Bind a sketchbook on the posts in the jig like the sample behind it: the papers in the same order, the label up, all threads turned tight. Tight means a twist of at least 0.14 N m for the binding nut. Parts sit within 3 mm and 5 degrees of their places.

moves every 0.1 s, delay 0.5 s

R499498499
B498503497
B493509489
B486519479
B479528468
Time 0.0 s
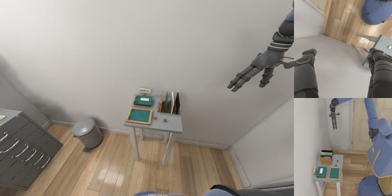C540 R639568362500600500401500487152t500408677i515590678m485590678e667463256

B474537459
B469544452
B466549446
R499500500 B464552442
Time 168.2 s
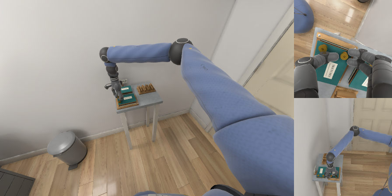C540 R442631410500600500428500569022t500477658i515522660m485522660e544526378

R499498499500450500500e492483495
R499499499500449500500
R498498500500449500500
R499499500500453499500
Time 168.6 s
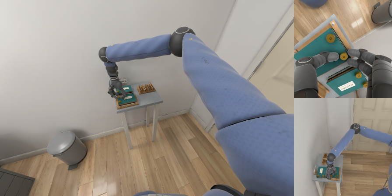C540 R442630411500600500400500505022t500477659i515522660m485522660e543517376

R499498500501456500500e490484494
R499499499500457500500e493490496
R499498499500454500500
R499500499500451500500
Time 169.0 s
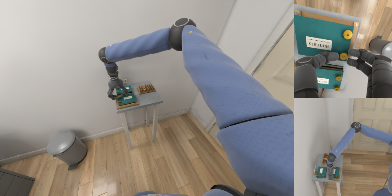C540 R442630411500600499419499442022t500477659i515522660m485522660e540510374

R498498499501448500500
R499498499501447500500e487481490
R499498498500447500500
R499498498500447500500
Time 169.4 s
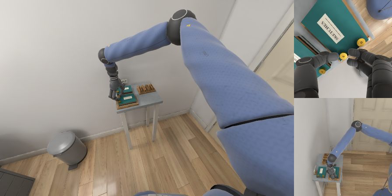C540 R442631411500600499473499404022t500477659i515522660m485522660e537504371

R499498499501446500500
R499499499500446500500e483481487
R499499498500446500500
R499498498501445500500
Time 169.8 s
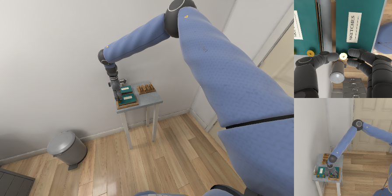C540 R442630411500600500549500413022t500477659i515522660m485522660e532495367

R499498498501444500500
R500498499500444500500
R500500498500444500500
R500500498500444500500e477487483
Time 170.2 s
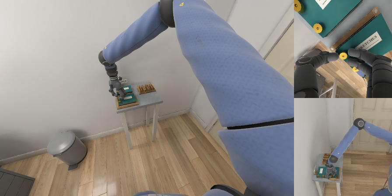C540 R442631411500600500599500485022t500477659i515522660m485522660e526486361

R500500499500447500500
R500500499500451500500e488497493
R500500499501460500500e498503502
R500500499500478500500
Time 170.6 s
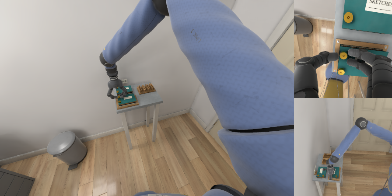C540 R442631410500600500583500556022t500477659i515522660m485522660e519478355

hold
hold
hold
Rt500505500i500495500m500495500
